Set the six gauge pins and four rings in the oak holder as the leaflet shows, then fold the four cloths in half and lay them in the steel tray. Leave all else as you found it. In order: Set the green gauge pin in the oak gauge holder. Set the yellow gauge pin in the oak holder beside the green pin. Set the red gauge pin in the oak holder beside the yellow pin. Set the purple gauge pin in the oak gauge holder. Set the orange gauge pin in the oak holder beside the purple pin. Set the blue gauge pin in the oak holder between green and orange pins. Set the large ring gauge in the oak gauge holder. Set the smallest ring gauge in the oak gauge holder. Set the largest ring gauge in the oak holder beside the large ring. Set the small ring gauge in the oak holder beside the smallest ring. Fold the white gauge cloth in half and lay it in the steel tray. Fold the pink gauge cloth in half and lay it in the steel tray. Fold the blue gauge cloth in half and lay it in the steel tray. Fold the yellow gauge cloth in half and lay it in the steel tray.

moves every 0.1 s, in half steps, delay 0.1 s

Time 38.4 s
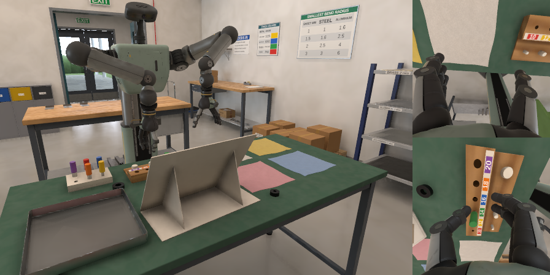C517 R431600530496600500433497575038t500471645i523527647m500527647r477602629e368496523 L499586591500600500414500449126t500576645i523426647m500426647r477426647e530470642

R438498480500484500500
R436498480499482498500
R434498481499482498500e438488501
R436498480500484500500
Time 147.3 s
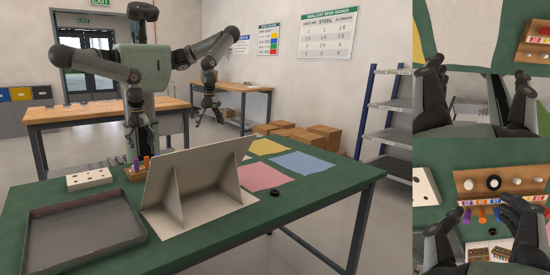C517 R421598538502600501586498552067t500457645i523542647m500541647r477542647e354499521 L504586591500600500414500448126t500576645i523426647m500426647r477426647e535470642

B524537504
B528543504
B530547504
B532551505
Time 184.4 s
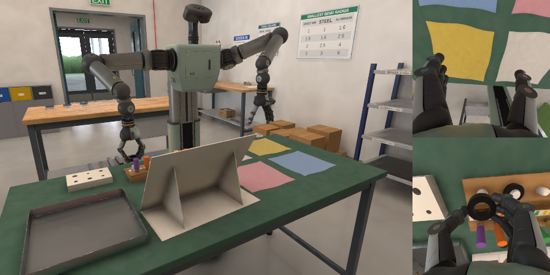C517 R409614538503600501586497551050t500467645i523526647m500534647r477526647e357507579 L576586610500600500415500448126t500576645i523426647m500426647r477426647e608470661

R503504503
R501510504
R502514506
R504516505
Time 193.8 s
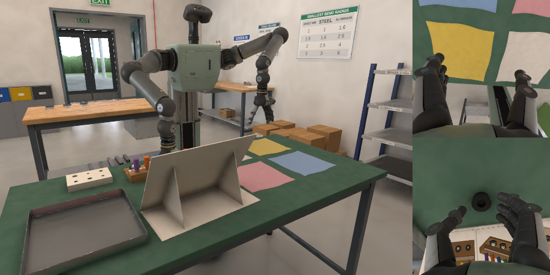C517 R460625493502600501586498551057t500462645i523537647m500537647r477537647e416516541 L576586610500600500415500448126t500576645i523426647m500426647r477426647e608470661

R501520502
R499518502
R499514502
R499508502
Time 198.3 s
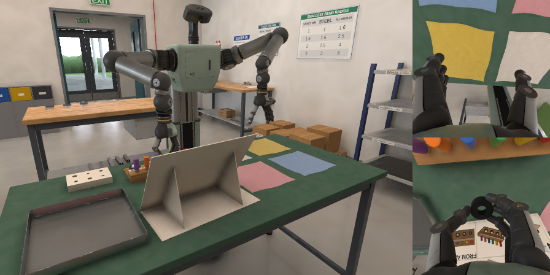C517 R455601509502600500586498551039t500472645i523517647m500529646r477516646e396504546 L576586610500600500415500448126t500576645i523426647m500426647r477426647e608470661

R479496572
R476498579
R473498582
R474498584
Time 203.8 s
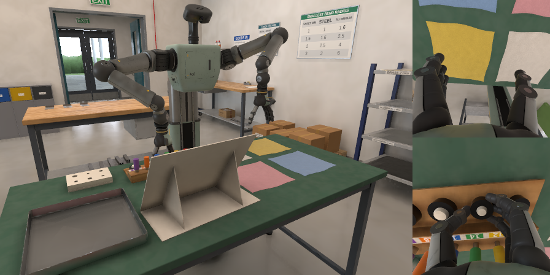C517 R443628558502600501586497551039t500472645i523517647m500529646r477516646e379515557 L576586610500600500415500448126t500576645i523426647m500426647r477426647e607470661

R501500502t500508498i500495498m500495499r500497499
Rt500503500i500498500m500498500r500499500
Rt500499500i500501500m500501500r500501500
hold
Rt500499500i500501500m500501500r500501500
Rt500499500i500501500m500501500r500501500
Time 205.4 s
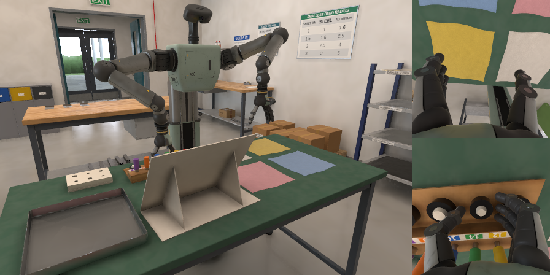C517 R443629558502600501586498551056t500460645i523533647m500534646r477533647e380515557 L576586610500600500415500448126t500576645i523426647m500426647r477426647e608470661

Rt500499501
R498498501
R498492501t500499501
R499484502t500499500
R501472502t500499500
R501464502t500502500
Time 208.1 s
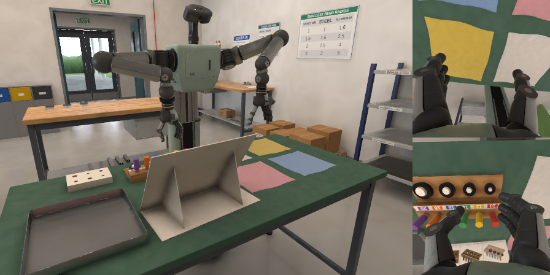C517 R452598563502600501582497556064t500458645i523540647m500540646r477540647e381505555 L574586610500600500418500443123t500570646i523429647m500429647r477429647e609473661

R522500511500482500500 L484504500500482500500t500499498i500503499m500503499r500503499e506524490
R524500512500480500500 L481504499500478500500t500497499i500503499m500503499r500503499e507530490
R527498513500478500500e539490477 L481506497500478500500t500497500i500504500m500504500r500504500
R531498514500474500500e545482477 L479506500500476500500t500495502i500502501m500502501r500502501
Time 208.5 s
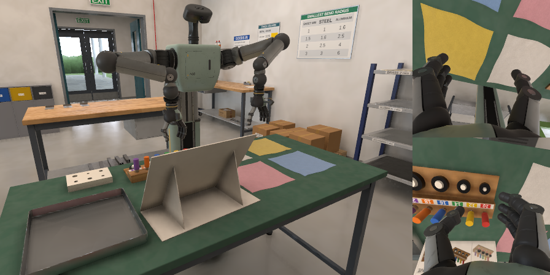C517 R456598565502600501574498568064t500458645i523540647m500540646r477540647e387505551 L571588609500600500427500431117t500568645i523433647m500433647r477433647e610478660

R533498514500472500500e547486476 L477506498500474500500t500501500i500501500m500501500r500501500
R534498518500472500500e550492478 L475506499500472500500t500498500i500504500m500504500r500504500
R534498518498472501500e552486477 L475506499500470500500t500497499i500503499m500503499r500503499
R534498518498470501500e559482479 L473506499500470500500i500504499m500504499r500504499
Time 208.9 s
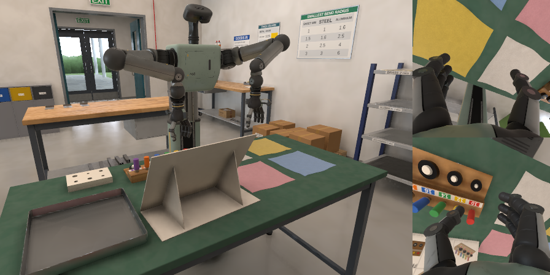C517 R465598568501600501555499583064t500458645i523540647m500540646r477540647e400501545 L565590608500600501446501416110t500566645i523438647m500438647r477438647e609480654

R538498518500468500500e557488482 L473508499500470500500t500497500i500503500m500503500r500503500
R540498518500466500500e558492484 L470508498500468500500t500497500i500504500m500504500r500504500
R540498518500466500500e556498486 L472508497500466500500t500497500
R540498518500466500500e557496488 L470508498500466500500t500497500i500504500m500504500r500504500
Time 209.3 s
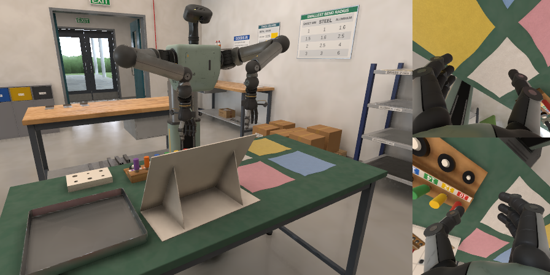C517 R472598571501600501535499593064t500458645i523540647m500540646r477540647e410499542 L560591607500600501465501406104t500562645i523441647m500441647r477441647e607482650

R538500518500468500500 L470508498500466500500t500497500
R538500518500468500500 L470508498500466500500t500497500i500504500m500504500r500504500
R536500519500468500500 L472508497500468500500t500497500
R538498518500466500500 L472508497500468500500t500496499i500504500m500504500r500504500
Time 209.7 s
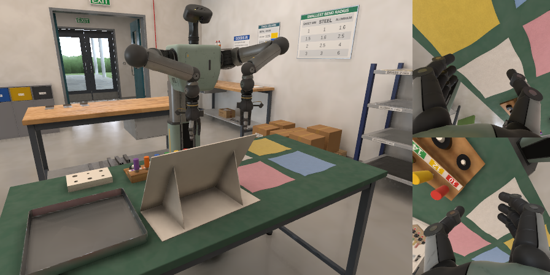C517 R481598575500600501511499599064t500458645i523540647m500540646r477540647e423498540 L553593606500600501490501401097t500559645i523445646m500445646r477445646e605484644

R538498518500466500500 L472508497500468500500
R536498519500470500500 L472506497500470500500t500496500i500504500m500504500r500504500
R536498517499470498500 L472506497500470500500t500497500
R533498516501472498500 L475506499500472500500t500496500i500504500m500504500r500504500
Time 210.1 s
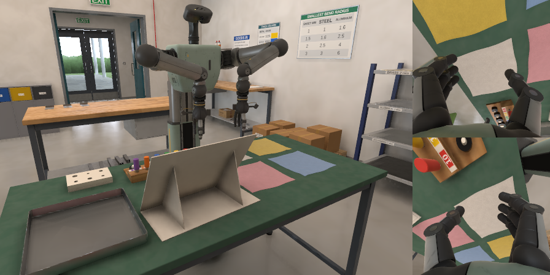C517 R491598579499600501483499599064t500458645i523540647m500540646r477540647e436498540 L547595605499600501517501401088t500555645i523449646m500449646r477449646e601488638

R531498514502474499500e538492504 L475506499500474500500t500496500
R529498515500474500500 L477506498500474500500t500496500i500504500m500504500r500504500
R527498513500476500500 L479506500500476500500t500496500
R524500512500478500500 L482504501500478500500t500496500i500504500m500504500r500504500
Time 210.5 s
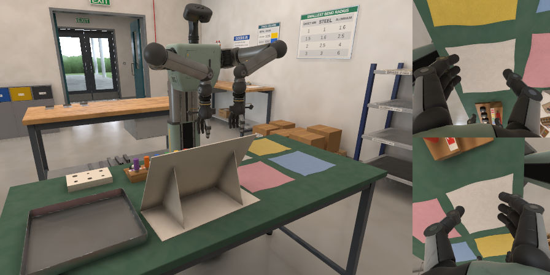C517 R497598581499600502466498594064t500458645i523540647m500540646r477540647e443497540 L542597604499600501534502406081t500551645i523453646m500453646r477453646e599489634

R522498511500482500500 L484502500500482500500t500496500
R519498509500484500500 L485504500502484499500t500496500i500504500m500504500r500504500
R515498508499486498500 L487504499502488499500
R510500507499490498500 L489502499500490500500t500496500i500504500m500504500r500504500e494500493
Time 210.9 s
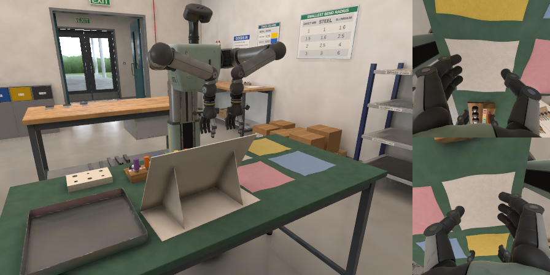C517 R502598583499600502453498588064t500458645i523540647m500540646r477540647e449497542 L539598604499600502547502412073t500547645i523456646m500456646r477456646e597491631

R508500506500492500500 L492500500498492501500e495498497
R505498503 L494498502500496500500t500497500
L497498503500498500500t500496500i500503500m500503500r500503500
Lt500490500i500505500m500505500r500505500
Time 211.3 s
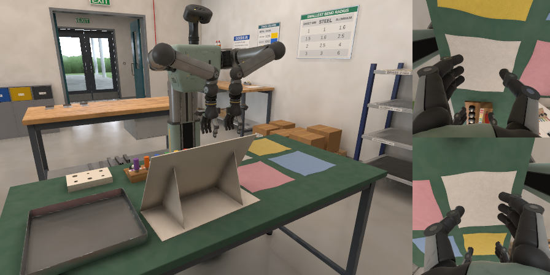C517 R503598583499600502449498586064t500458645i523540647m500540646r477540647e451497542 L538598604499600502551502414067t500544645i523459646m500459646r477459646e596491630

Lt500499500i500500501m500500501r500500501
Lt500501500i500498500m500498500r500498500
hold
hold
hold
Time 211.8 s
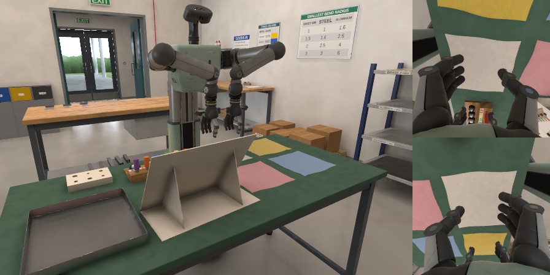C517 R503598583499600502449498586064t500458645i523540647m500540646r477540647e451497542 L538598604499600502551502414065t500542645i523459647m500459647r477459647e596491630

R496500501 L499498502
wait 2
L499498502
hold
R499502502 L499502502
R499514502e502514499 L499514502e500518500
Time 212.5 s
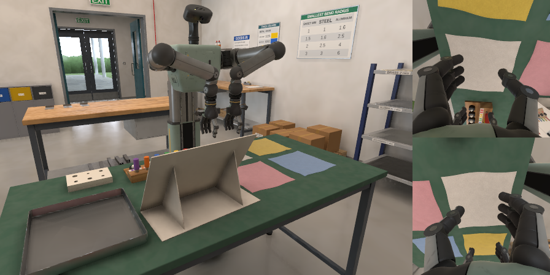C517 R503598583499600502449498586064t500458645i523540647m500540646r477540647e451497542 L538598604499600502551502414065t500542645i523459647m500459647r477459647e596491630

R499532502e502530501 L499532502e500534500
R501544502e502544499 L498546501e500546500
R500550500e500550500 L500552500e499550498
R500546500e500546500 L501544502e500546500
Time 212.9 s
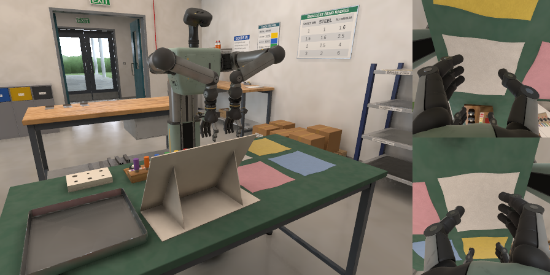C517 R503605583499600502449498586064t500458645i523540647m500540646r477540647e452504542 L538605604499600502551502414065t500542645i523459647m500459647r477459647e596498630

R499542502e500544500 L499540502e501544502
R499540504e500544500 L499540502e500544500
R499536502e500540500 L499536502e500540500
R499522502e498528501 L498522501e501528502
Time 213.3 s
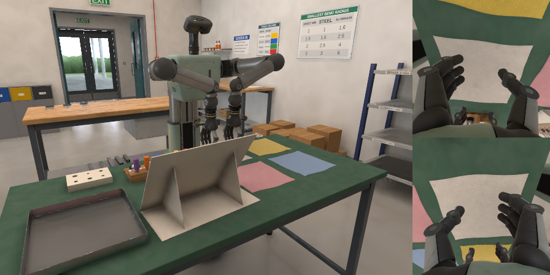C517 R503615583499600502449498586064t500458645i523540647m500540646r477540647e452513542 L538615604499600502551502414065t500542645i523459647m500459647r477459647e596508630

hold
hold
L499498502
hold
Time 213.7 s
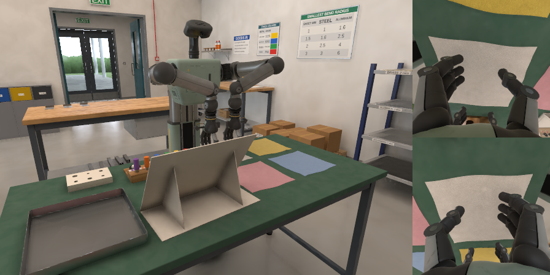C517 R503618583499600502449498586064t500458645i523540647m500540646r477540647e451517542 L538618604499600502551502414065t500542645i523459647m500459647r477459647e596511630

R500500500
R500502500
R498504501 L501502502
R498506501 L500506500
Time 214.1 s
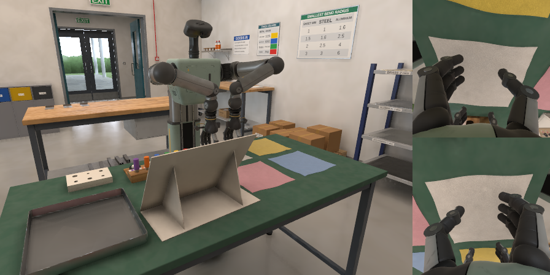C517 R503618583499600502449498586064t500458645i523540647m500540646r477540647e451517542 L538618604499600502551502414065t500542645i523459647m500459647r477459647e596511630

R499510498 L500512500
R499516496 L500516500
R499520496 L501518498
R499522496 L501520498
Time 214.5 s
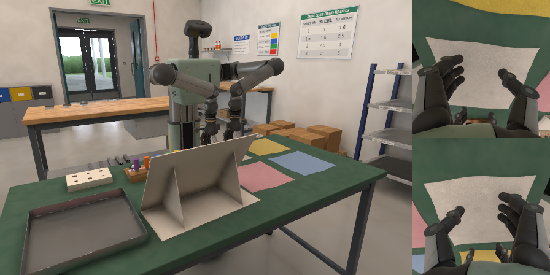C517 R503621583499600502449498586064t500458645i523540647m500540646r477540647e451519542 L538621604499600502551502414065t500542645i523459647m500459647r477459647e596513630

R498522499 L500522500
R498522501 L501522502
R498522501 L499522502
R501520502 L499520502
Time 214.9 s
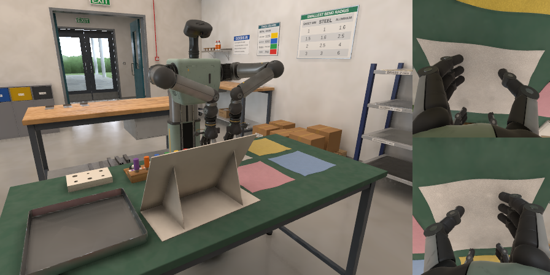C517 R503626582499600502449498586064t500458645i523540647m500540646r477540647e451522542 L538626603499600502551502414065t500542645i523459647m500459647r477459647e596517629

R501518502 L500518500
R499514502 L500514500
R499510502 L499510502
R499506502 L499504502
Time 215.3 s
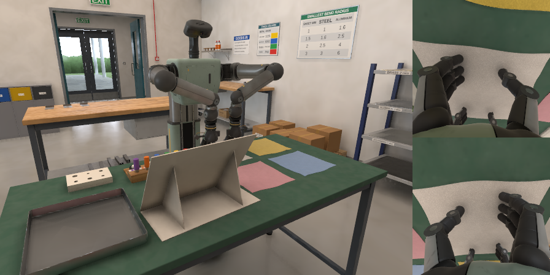C517 R503631582499600502449498586064t500458645i523540647m500540646r477540647e452526542 L539630603499600502551502414065t500542645i523459647m500459647r477459647e596520628

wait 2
R500502500
hold
Rt500501500 Lt500499500i500501500m500501500r500501500
hold
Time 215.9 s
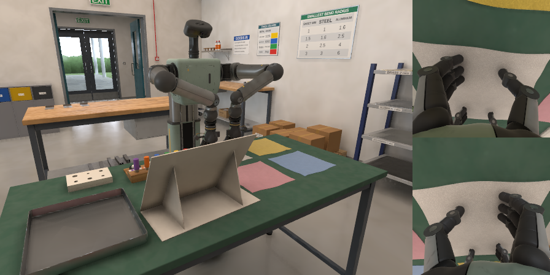C517 R503631582499600501449498586064t500459645i523540647m500540646r477540647e452526542 L538630603499600501551501414065t500542645i523459646m500460647r477459647e596520628

Rt500501500i500499500m500499500r500499500 L499504502
R499504502500500500500t500505500i500497500m500497500r500497500 L499504502500500500500t500494500i500503500m500503500r500503500
Rt500511499i500494500m500494500r500494500 Lt500487499i500507500m500507500r500507500
R499504502t500519497i500490499m500491499r500491499 Lt500478496i500512499m500512499r500512499
Rt500521496i500488499m500490499r500490499 L500504500t500477495i500514498m500513498r500513498
Rt500516497i500488499m500492499r500492499 Lt500486497i500512499m500511499r500512499
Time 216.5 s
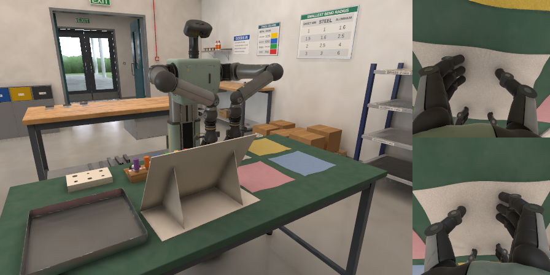C517 R503631582499600501449499586053t500464644i523539647m500535646r477535646e452526542 L538630604499600502551502414051t500532644i523462646m500464646r477463646e595520628

Rt500507499i500489499m500494499r500494499 Lt500495500i500510500m500507500
Rt500488503i500497501m500504501r500504501 Lt500511504i500502501m500499501r500499501
Rt500488503i500495500m500505501r500505501 Lt500514503i500501501m500496501r500495501
Rt500487502i500498500m500507501r500507501 Lt500515503i500497501m500491501r500492501
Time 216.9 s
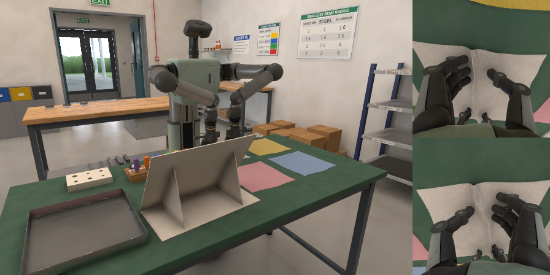C517 R503631582498600502449498586034t500476643i523535646m500528645r477528646e452526542 L538631604499600502551502414031t500521642i523468646m500473646r477473646e595521628

Rt500488501i500498500 Lt500514502i500497501m500490501r500492501
Rt500488501r500503500 Lt500513502i500497501m500491501r500493501
Rt500488501 Lt500513501i500497500m500493500r500494500
Rt500489501 Lt500512501i500497500m500495500
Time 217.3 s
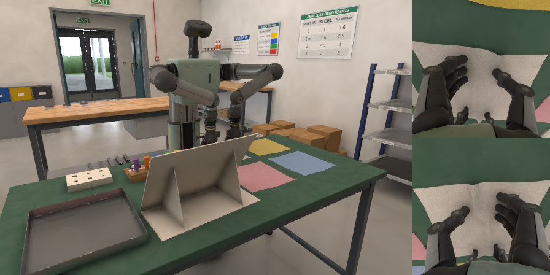C517 R503631582499600502449498586049t500467644i523536646m500534646r477534646e452526542 L538630603499600502551502414049t500531644i523466647m500465647r477466647e595520628

Lt500512501
Rt500491501 Lt500512501i500496501m500498501
Rt500499501i500497500m500499500r500499500 Lt500504501i500500501m500501500r500502500
Rt500505500m500497500r500497500 Lt500500501r500501500
Rt500513498i500493499m500493499r500493499 Lt500492499i500504499m500504499r500504500
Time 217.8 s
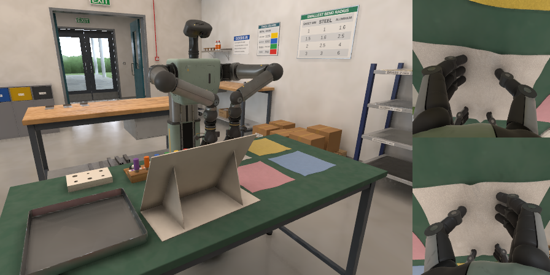C517 R503631582499600501449498586054t500463644i523535646m500534646r477535646e452526542 L538630604500600501551501414055t500535644i523466647m500462647r477462646e595520628

Rt500520496i500489499m500490499r500490499 Lt500486497i500508499m500508499r500507499
Rt500522494i500485498m500489498r500489498 Lt500479494i500513497m500512498r500512498
Rt500515496i500485498m500491498r500491498 Lt500481495i500514498m500511499r500513499
Rt500506500i500487499m500495500r500495500 Lt500489497
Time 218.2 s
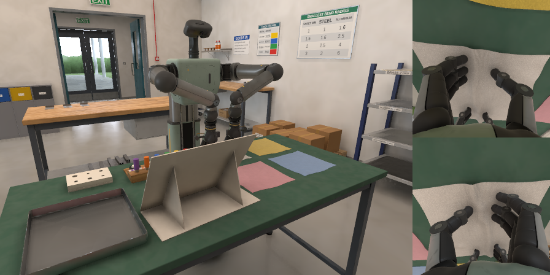C517 R503631582498600502449498586028t500479641i523533646m500525645r477525645e452526542 L538631604499600502551502414037t500524642i523468646m500469646r477468646e595521628

Rt500498502i500493500m500499501r500499501 L501502498t500497501i500508500m500505500r500506500
Rt500490504i500499501m500505502r500504502 Lt500502503
Rt500486504i500502501m500508502r500508502 Lt500504503i500502501m500500501r500505500
Rt500487503i500503501m500508501 Lt500504502
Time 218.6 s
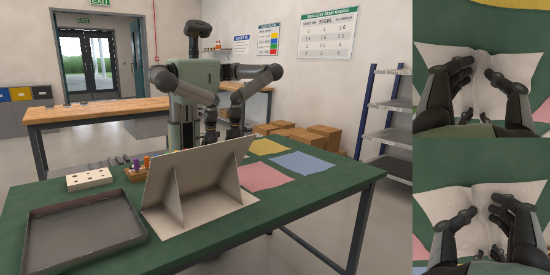C517 R503631582498600502449498586022t500482642i523527646m500522646r477522646e452526542 L538631604499600502551502414021t500515641i523479645m500477645r477473646e596521628

Rt500490502r500506501 Lt500503502
Rt500490502m500505501r500505501 Lt500503502i500501501r500503501
Rt500490502i500503501m500504501r500505500 Lt500503501
Rt500492502i500501501m500501500r500503500
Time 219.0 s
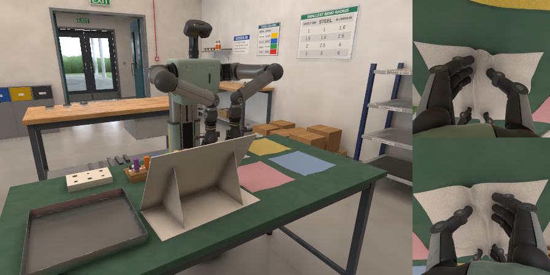C517 R503631582499600501449498586037t500474644i523528646m500528646r477527647e452526542 L538631604499600502551502414024t500518644i523479646m500477646r477473646e595521628

Lt500504501i500499501m500499501r500502500
Rt500493502r500499500 Lt500506501i500496501m500498501r500501500
Rt500493502m500499500r500498500 Lt500509501i500494501m500497501r500499500
Rt500492502 Lt500509501i500494500
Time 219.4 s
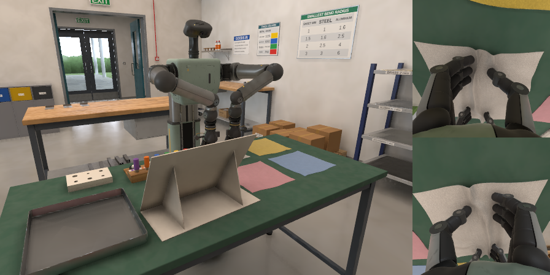C517 R503631582499600501449498586039t500472644i523527647m500529647r477530647e452526542 L538630604499600502551502414027t500521644i523479646m500476646r477473647e596521628

Rm500498500r500498500 Lt500509501i500493500m500496500
Lt500508501
Rt500492502 Lt500508501i500495501m500496500
Rt500495502i500500501r500499500 Lt500504501i500498501m500499500
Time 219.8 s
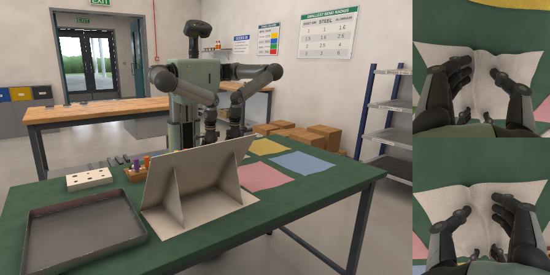C517 R503631582499600501449499586038t500472644i523527647m500528647r477528647e452526542 L538630603499600501551502414034t500526644i523473646m500474646r477472646e595521628

Rt500500501i500499500m500499500 Lt500500501
Rt500507498i500495499m500496499r500496499 Lt500494499i500502500m500503500r500503500
Rt500513496i500492498m500493498r500492498 Lt500488497i500506499m500506499r500507499
Rt500514496i500490498m500493498 Lt500483495i500509498m500509498r500510498
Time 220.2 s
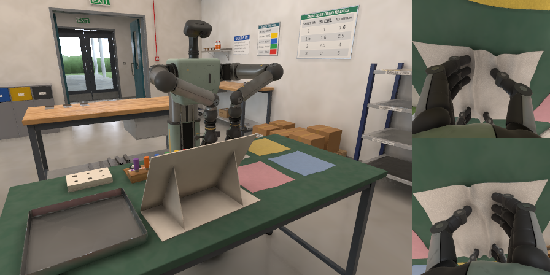C517 R503631582499600501449499586035t500473645i523528647m500526646r477526646e452526542 L538630603499600501551501414035t500526644i523473646m500473646r477472647e595520628

Rt500516495i500488497m500492498r500492498 Lt500481493i500512497m500511497r500513497
Rt500509497i500488498m500494499r500494499 Lt500488496i500510498m500508498
Rt500503500i500492499m500497500r500497500 Lt500496500i500505500m500504500r500507499
Rt500497502i500495500m500499501r500499501 Lt500503503i500501501m500501501r500503501
